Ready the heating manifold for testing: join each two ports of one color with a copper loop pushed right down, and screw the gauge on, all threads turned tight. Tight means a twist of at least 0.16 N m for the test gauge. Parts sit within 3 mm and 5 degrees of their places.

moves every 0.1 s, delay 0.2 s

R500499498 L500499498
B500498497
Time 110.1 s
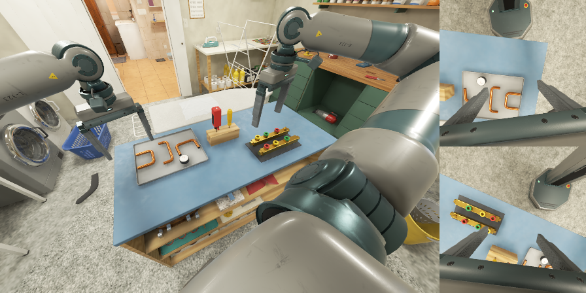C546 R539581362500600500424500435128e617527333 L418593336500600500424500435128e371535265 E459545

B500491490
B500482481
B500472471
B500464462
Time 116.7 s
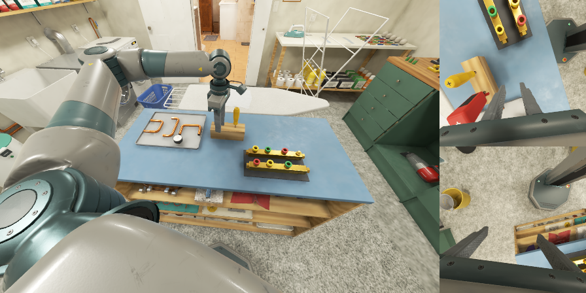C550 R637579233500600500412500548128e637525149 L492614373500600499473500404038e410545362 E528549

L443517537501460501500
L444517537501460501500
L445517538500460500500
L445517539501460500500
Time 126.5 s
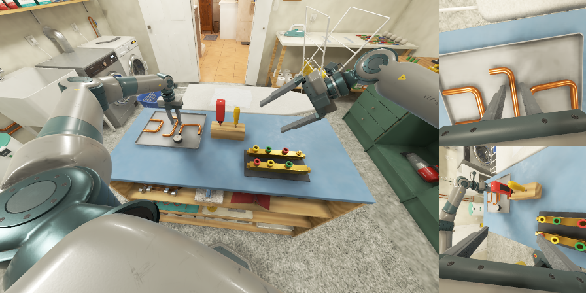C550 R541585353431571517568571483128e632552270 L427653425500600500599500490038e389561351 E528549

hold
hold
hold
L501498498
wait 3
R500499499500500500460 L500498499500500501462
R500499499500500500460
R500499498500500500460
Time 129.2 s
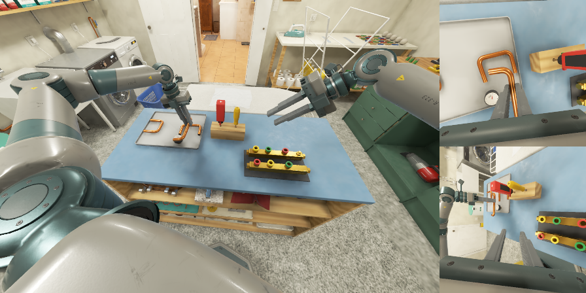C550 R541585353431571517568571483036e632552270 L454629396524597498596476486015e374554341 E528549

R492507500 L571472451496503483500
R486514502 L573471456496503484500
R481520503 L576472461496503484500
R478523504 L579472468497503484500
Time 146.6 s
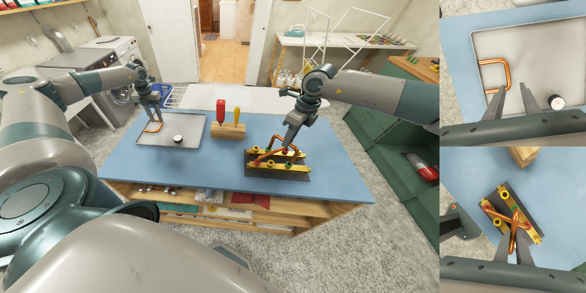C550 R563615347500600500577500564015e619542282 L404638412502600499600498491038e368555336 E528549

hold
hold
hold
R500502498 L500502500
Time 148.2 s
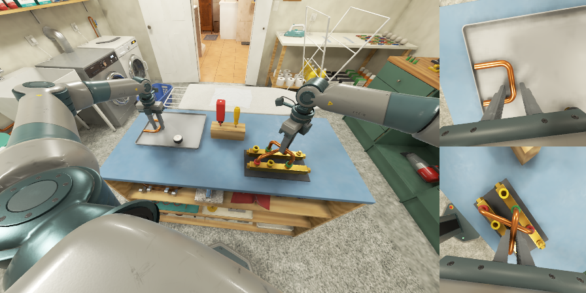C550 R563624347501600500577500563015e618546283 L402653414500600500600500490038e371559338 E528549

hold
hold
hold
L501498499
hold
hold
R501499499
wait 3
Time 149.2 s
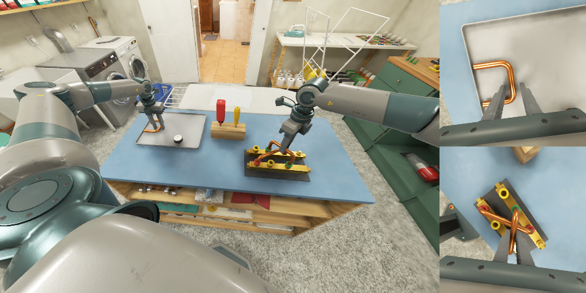C550 R563624348500600500577500563015e619546284 L403653414500600500600500490038e372559339 E528549

hold
R500499498500500500521 L500498499500500500462
hold
hold
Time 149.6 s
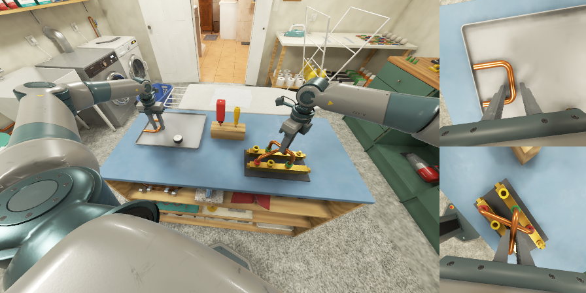C550 R563624347500600500577500563016e618546283 L403653414500600500600500490038e372559339 E528549

hold
L501496498
L501487498
L504474496
L517460488500501497500
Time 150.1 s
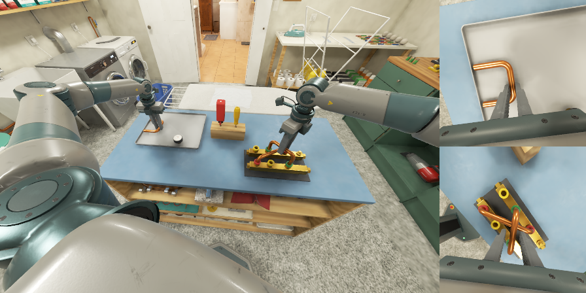C550 R563624347500600499577500563036e618546283 L403653414500600500600500490016e372559339 E528549

R501498498 L533453478500501494500
R501494498 L550457467499502491500
R500486498 L562466460499502488500
R496474499499503502500 L569473457498503487500
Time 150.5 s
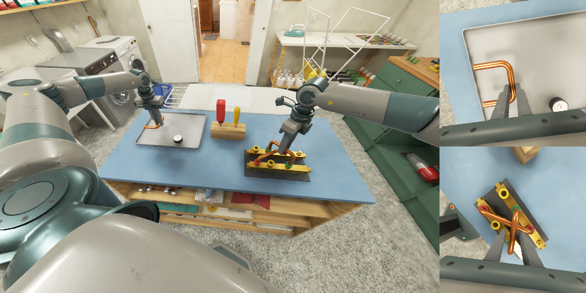C550 R563624347500600499577500563036e618546283 L409641410504600500599496489016e369556336 E528549

R492465500497507505500 L572476456498503486500
R486466501494512509500 L574476456497503485500
R481473502492516512500 L574476455497502485500e502497503
R478481503492519514500 L575476456497502485500e506496507
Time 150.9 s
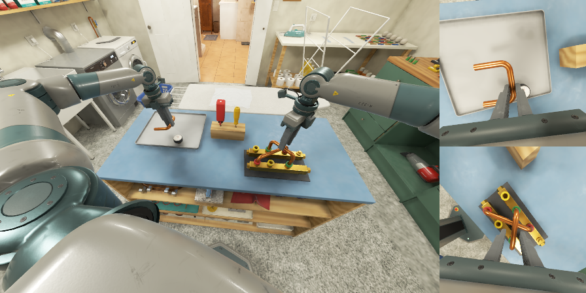C550 R561616348497600498580504560036e618543283 L431632397518598499597482487016e365555332 E528549

R477484504492520515500 L575476457497503486500
R476486504493520515500 L575476457497503486500
R476485505494520516500 L575475458497503486500
R476485505495520516500 L576475458497503485500
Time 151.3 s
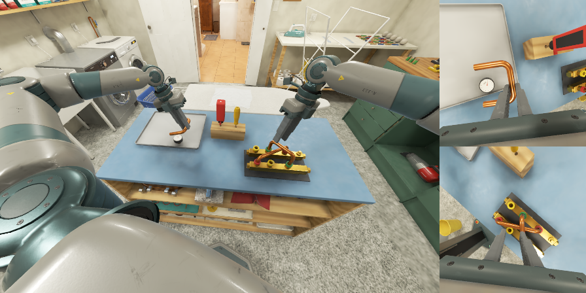C550 R554609349480597491589522540036e616543285 L456624383533594495593466485016e366554333 E528549

R476485506496520517500 L576475460497503485500
R477485506497520517500 L577475461497503485500e525499523
R477485507498520517500 L578475463497502486500
R477485507499520517500 L579475465497502486500
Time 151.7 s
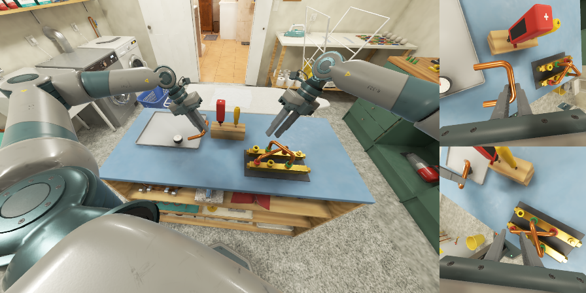C550 R546605352460591492590541517036e617547284 L481617369548587491586452483016e371554338 E528549

R477485508500520517500 L579475467497502486500
R476485509501520517500 L575476470497503486500
R474489510502519517500 L569478474497502487500
R471497510503516514500 L554483481498502490500
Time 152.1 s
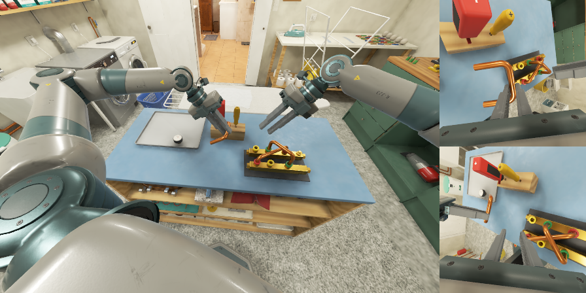C550 R538600355442582502582558496036e621551281 L506609358560579487577438483016e381554347 E528549

R470507509502512510500 L538487487499501493500e524502514
R473513506502507506500 L520493492e515500508
R477515504 Le508499504
R484512502
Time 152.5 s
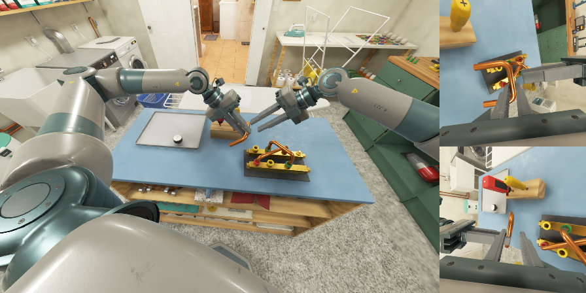C550 R528600359433572515570569484036e623557279 L523604352568572484570430483016e392556354 E528549

R491507501
R497504500 L501498499
L501498499500500500500
R500500498
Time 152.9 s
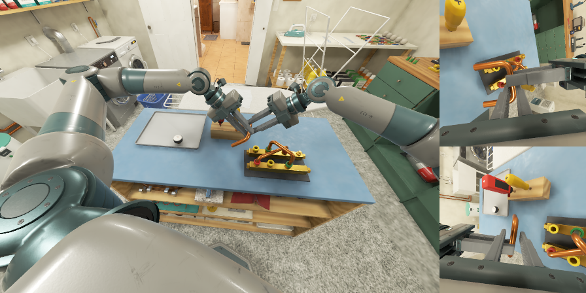C550 R523604360432571517569570483036e621560280 L525603352568571484569430483016e394555354 E528549

hold
L500499498
R500499498500500500464
hold
hold
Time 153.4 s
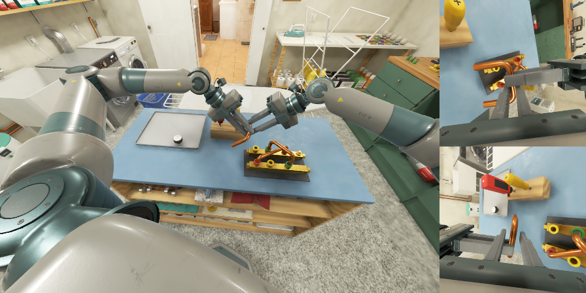C550 R523604360432571517569570483036e621561281 L524603352568571483569430483016e394555354 E528549

R500498499
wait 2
L501499498500500500540
L501499498500500500540
L501500498500500500540
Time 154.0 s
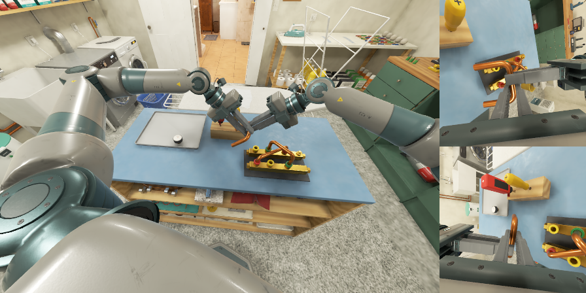C550 R523604360432571517569570483015e621561281 L524603352569571484569430483016e394555354 E528549

L500499498500500500516
L500499498
hold
L499497499
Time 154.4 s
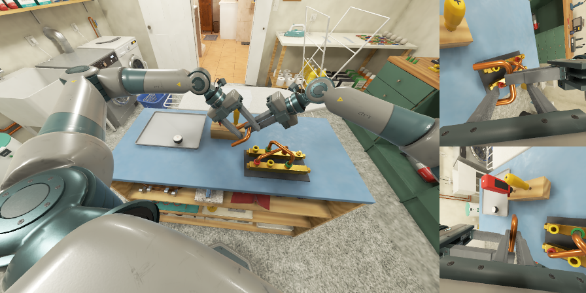C550 R523604360432571517569570483015e621561281 L525603352569571483569429483072e394555354 E528549

L492491501
L481486505501498501500
R501497497499497497500 L462487512501492505500
R502496496499493493500 L444495520501484510500
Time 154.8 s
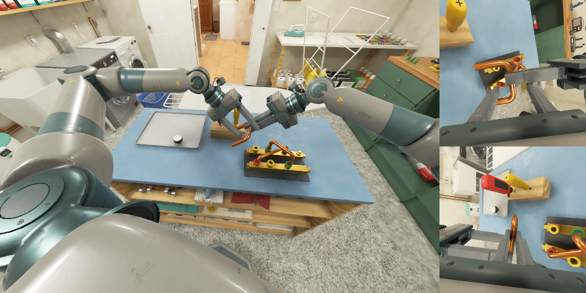C550 R523604360432571517569570483015e620561281 L523602352569571484569429483072e393555354 E528549

R506495493498487487500 L432509527501475516500
R511497492498482482500 L426523531500470519500
R517500490499479478500 L425531533499467521500e473495478
R521503489500477476500 L424534533497466522500e477496481
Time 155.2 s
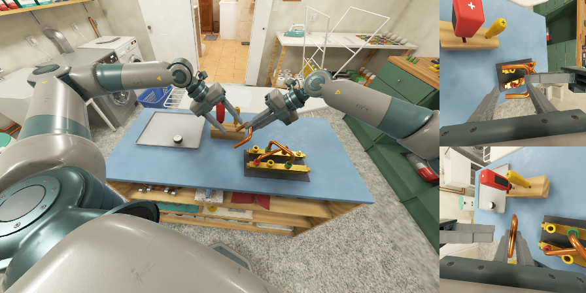C550 R524604359437577509577563489015e618557284 L505602360561579497579438497072e381552347 E528549

R524504489501477476500 L424534532495465522500
R525505489503477476500 L423534530493465521500
R526504490504477476500 L423534529491465520500
R525505491506477477500 L422534527489465519500
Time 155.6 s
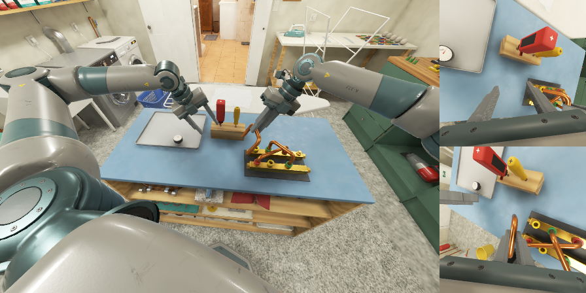C550 R531605356459591496591541511015e610547290 L480613371539591513585459532072e372550340 E528549

R525505492507477477500 L423533526487465518500
R524507493508478479500 L426533525486466517500e500504501
R520514494508482483500 L435534520487470514500e503503503
R514522495506487488500 L449533515489476511500
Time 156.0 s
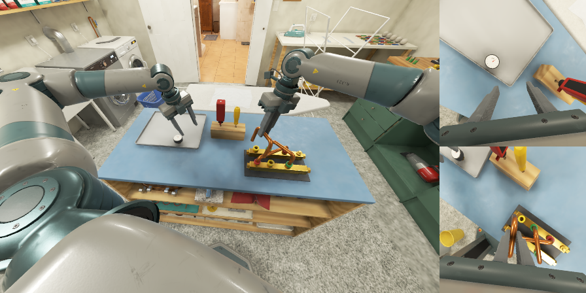C550 R539607353487599495591514538015e605539292 L454624381514598511571483568072e369552336 E528549

R508521497 L468526509493485507500
R504516498 L485519504
R501508499
R500503498 L499504499
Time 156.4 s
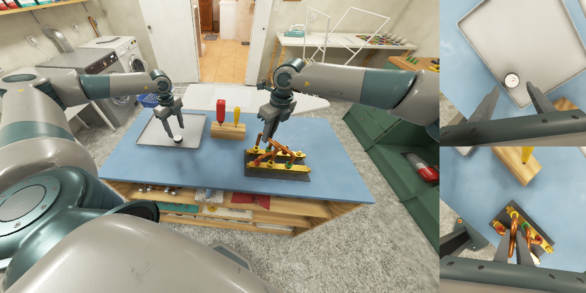C550 R543614352501600501586499551015e604537293 L438635386501600500552499585072e369553336 E528549

hold
hold
hold
hold
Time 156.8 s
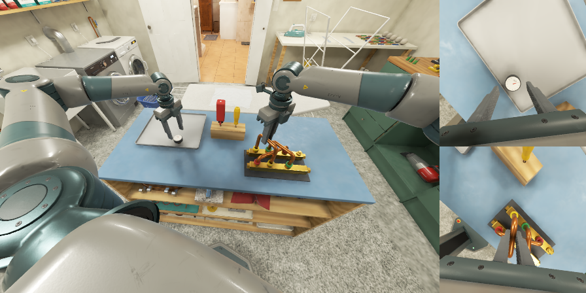C550 R543615352501600501586499552015e604539293 L437637387500600500551500586072e369554337 E528549

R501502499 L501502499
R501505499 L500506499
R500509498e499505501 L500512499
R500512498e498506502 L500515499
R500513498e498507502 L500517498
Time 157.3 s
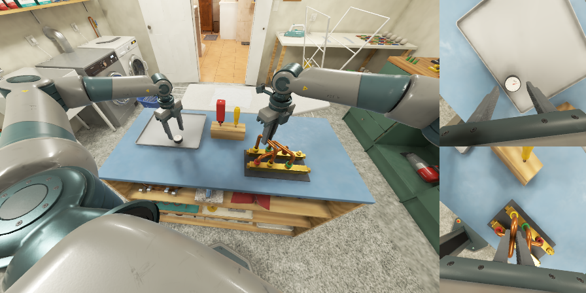C550 R544617352501600501586499552015e604539293 L437638387500600500551500586072e369554337 E528549

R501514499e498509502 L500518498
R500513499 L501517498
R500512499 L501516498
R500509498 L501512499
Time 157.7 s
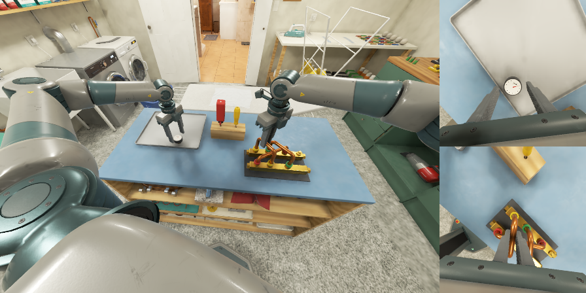C550 R544622352501600501586499552015e604541293 L437645387500600500551500586072e370556337 E528549

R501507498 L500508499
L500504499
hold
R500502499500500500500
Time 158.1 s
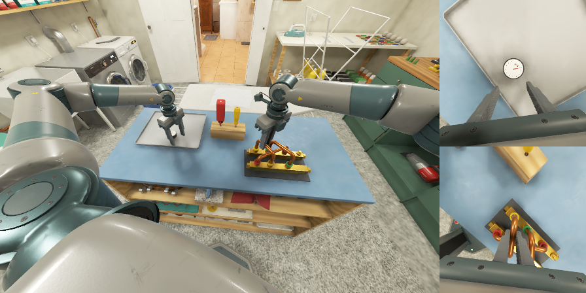C550 R543624352501600501586499552015e604543294 L437649387500600500551500586072e371557338 E528549

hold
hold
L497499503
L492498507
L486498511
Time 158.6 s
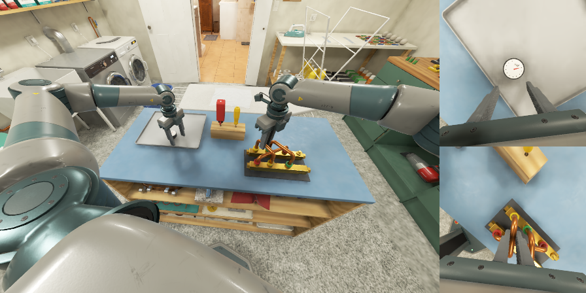C550 R543624353500600501586499552015e604543294 L437649387500600500551500586072e371557338 E528549

L483498514
L481499515
L482499515
L485499512
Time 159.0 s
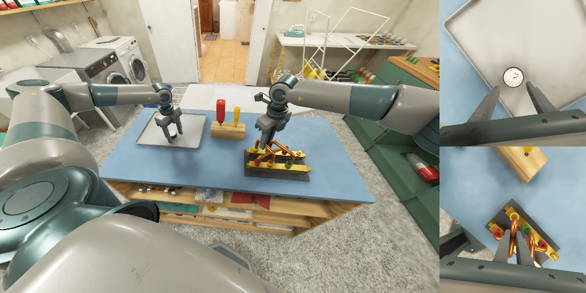C550 R543624353501600501586499552015e604543294 L432649391500600500551500586072e370557338 E528549

L490498508
L494498504
hold
L499499500
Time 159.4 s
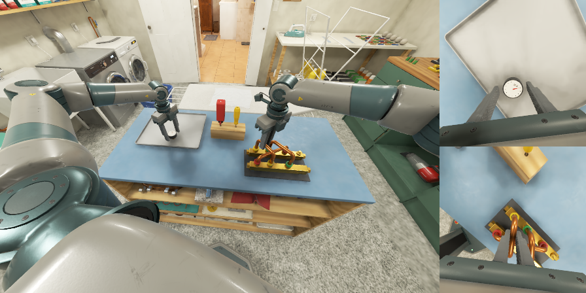C550 R543624353501600501586499552015e604543294 L428649395500600500551500586072e370557337 E528549

hold
hold
hold
R500499499
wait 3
R500499498
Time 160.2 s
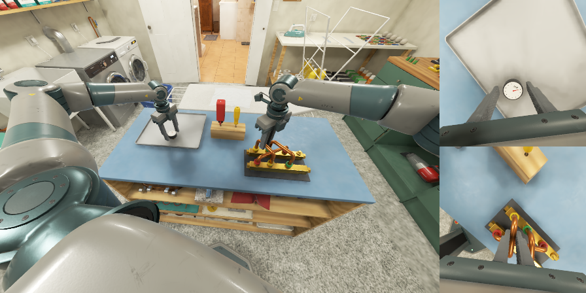C550 R543624353500600501586499552015e604543294 L427649396500600500551500586072e370557337 E528549

hold
hold
hold
R500499499500500500521 L501498499500500500460
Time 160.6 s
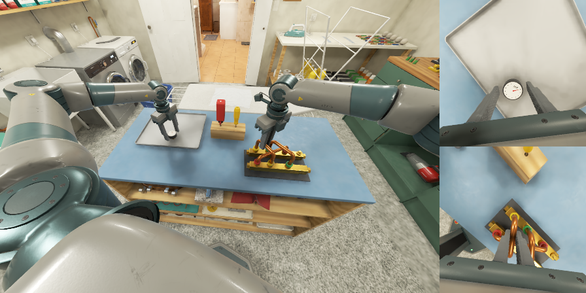C550 R543624352501600501586499551015e604543293 L427649395500600500551500586072e370557337 E528549

L501498499500500500460
L501499499500500500460
R501499498 L500499498500500500490
L500499498500500500490
R501496498 L500492498500500500490
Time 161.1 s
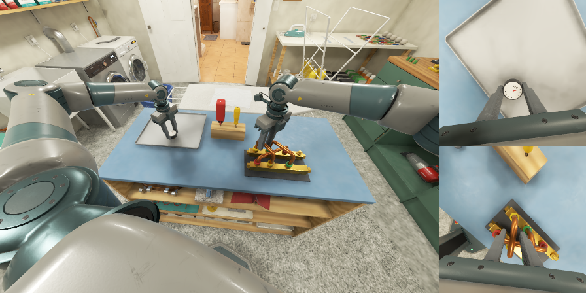C550 R543624353501600501586499551036e604543293 L427649395500600500551500586049e370557337 E528549

R501491498 L500482498
R504481496 L503464498
R510471493 L508446496
R519468487 L520436492
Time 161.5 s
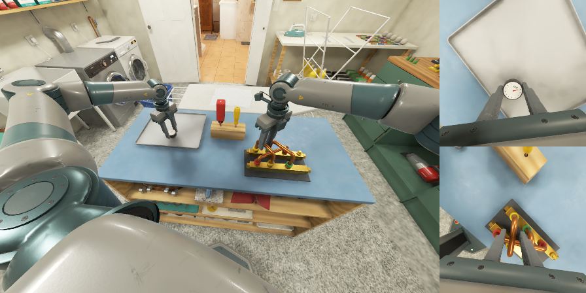C550 R544623352501600501586499551036e604542293 L427646395500600500551500586049e369557336 E528549

R529473481 L534436486
R537482476 L549448481
R542488475e521496485 L562463477e529489526
R543491474e534496471 L570477476
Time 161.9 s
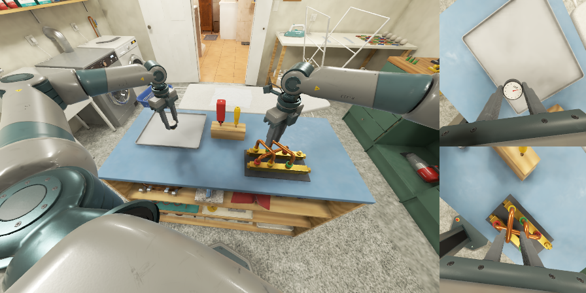C550 R550614348501600502586499552036e610537289 L434626393500600501551499586049e369553336 E528549

R542492473e534496469 L572486475
R543492473e534496467 L574489475
R542493473 L575491474
R542493473 L575491475
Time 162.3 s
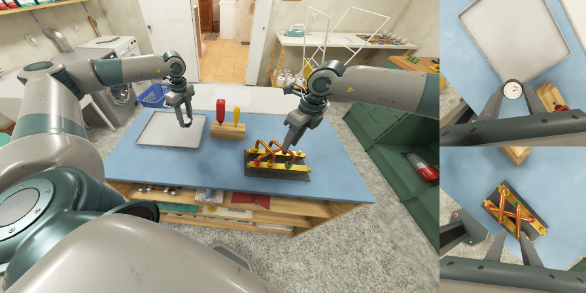C550 R564611340501600501586499552036e621535279 L457619385499600500551500586049e379549345 E528549

R542493473 L575492476
R543493473 L576492478
R543493473 L576492479
R543493472499500500500 L577491480
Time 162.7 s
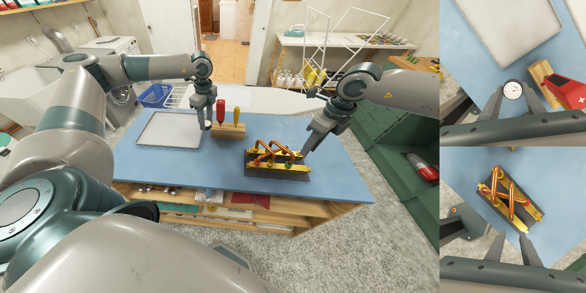C550 R578609332501600502586499551036e632534267 L482616378499600500551500586049e397548356 E528549

R542492473 L576491480e572494518
R542492473e521499462 L577491481e575493514
R542492473e519498462 L577491482e576493510
R542492473e518497462 L577491482e577494506
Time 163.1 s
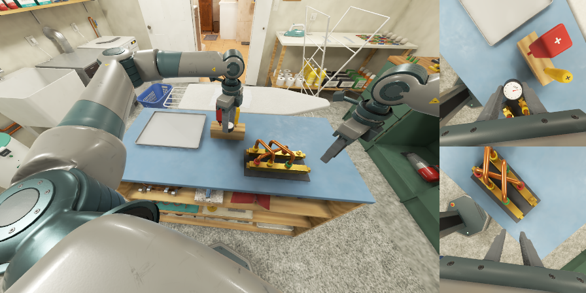C550 R592606323500600501586499552036e640533254 L507613371499600500551501586049e420546364 E528549

R542493473 L576492482
R542493473 L576492483
R541493474 L576492485
R541492474 L576492486
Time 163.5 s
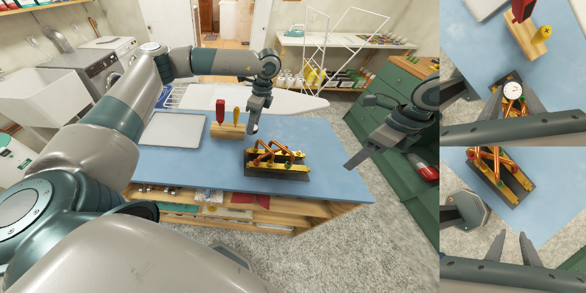C550 R606604314500600501586499552036e646534241 L533611366499600499551501586049e445544367 E528549

R541492474499500500500 L576491486
R541492474 L576491487
R541492473e507502467 L576491487
R539493474e506501467 L573501489
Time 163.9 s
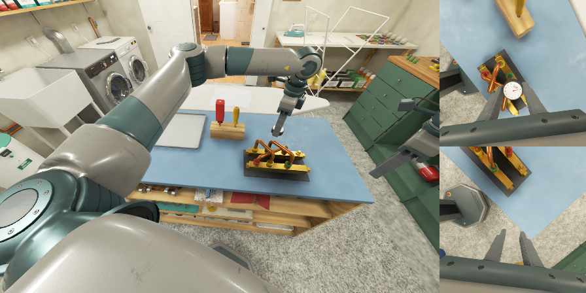C550 R620602306500600501586500552036e651535227 L559609361499600499551501586049e471543363 E528549

R536493476 L568515490
R530494481 L552534493
R522495486 L532549497
R512496491 L514551500
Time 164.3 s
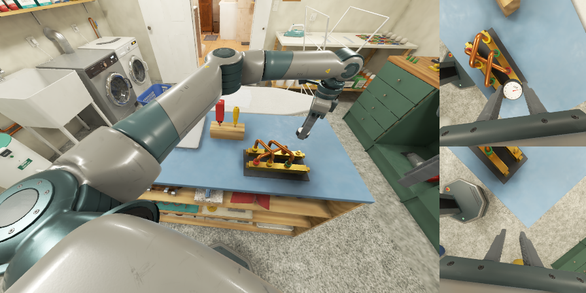C550 R634600298500600500586500552036e653536216 L583611357499600499551501586049e496544353 E528549

L502541501
L498525501
L497512500
hold
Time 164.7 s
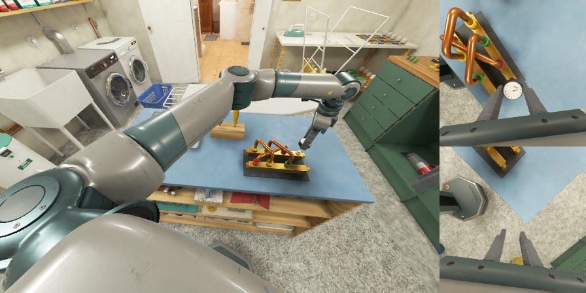C550 R638599295500600500586500552036e653536211 L589626356499600500551501586049e505553347 E528549

hold
hold
hold
R498499500
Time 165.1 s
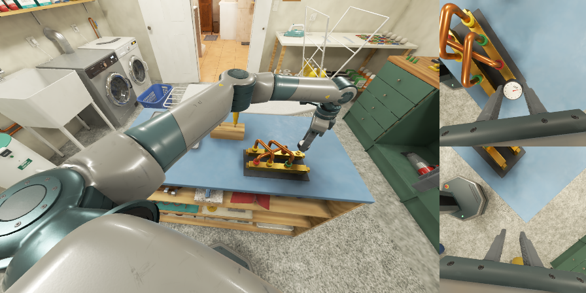C550 R638599295500600500586500552036e653536211 L590629357500600500551500586049e504555347 E528549

hold
R498499500 L497498500
R496499501 L496499500
hold
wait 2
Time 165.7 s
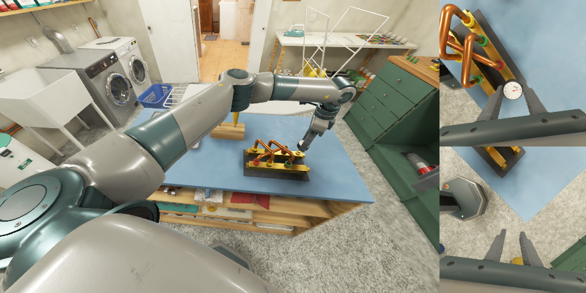C550 R638599295500600500586500552036e653536211 L589629357500600500551500586049e504555348 E528549

hold
L498501498
L498503498
L498506498
L498508499
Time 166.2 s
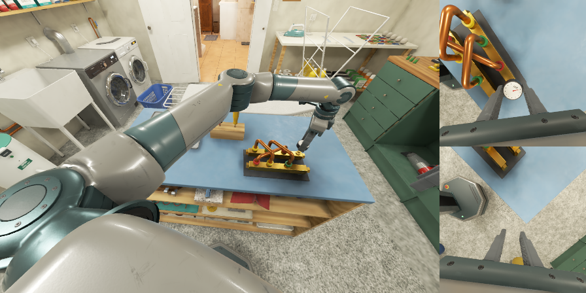C550 R638599295500600500586500552036e653536211 L589629357500600500551500586049e504555348 E528549

L498509499
L499509499
L499507499
L498505500
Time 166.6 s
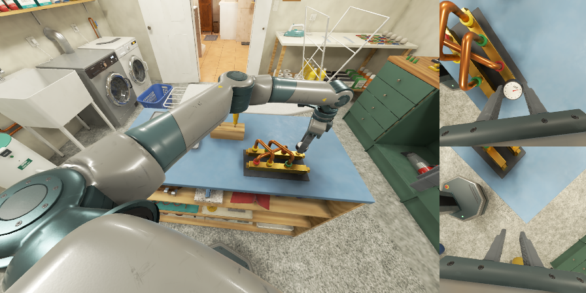C550 R638599295500600500586500552036e653536211 L589632356500600500551500586049e504557348 E528549

hold
hold
hold
L498502501500523500500
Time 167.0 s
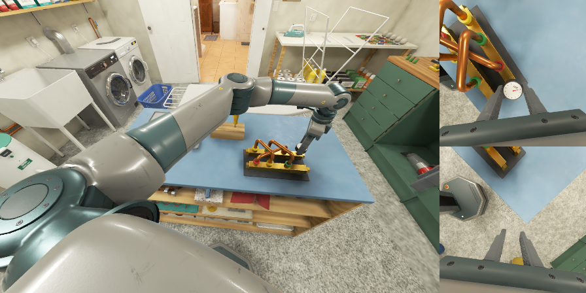C550 R638599295500600500586500552036e653536212 L589633357500600500551500586049e504558348 E528549

L498502501500547500500
L498502501500565500500
L498502500500570500500
L498502500500572500500
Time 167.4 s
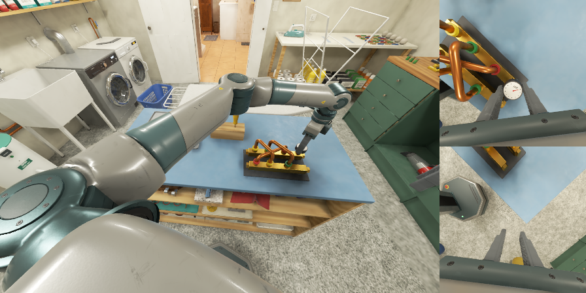C550 R638599295500600500586500552036e653536212 L589633357500600500575500566049e504558348 E528549

L498502500500572500500
L498502500500572500500
L498502500500572500500
L498502500500573500500
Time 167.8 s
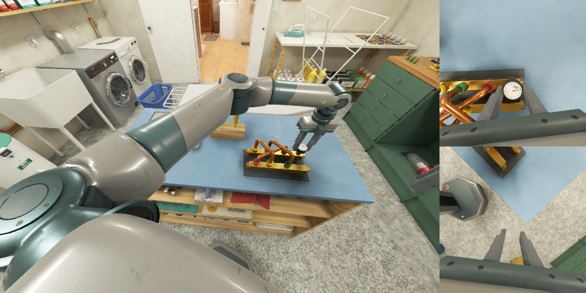C550 R638599295500600500586500552036e653536212 L589633357500600500599500490049e504558348 E528549

L498502500500573500500
L498502501500573500500
L497502501500573500500
L497502501500572500500
